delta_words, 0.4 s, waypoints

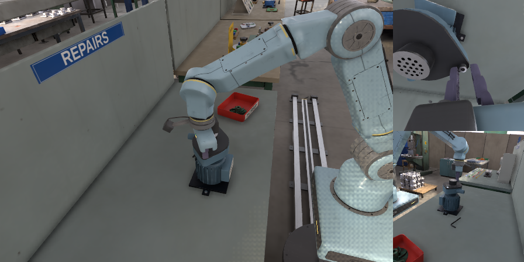R -6 463 521, 0 100 -1, 20 -1 -98, 20. Camera 648, -3 61 79, 100 6 0

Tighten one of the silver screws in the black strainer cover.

R left 6 near 2 ccw 50
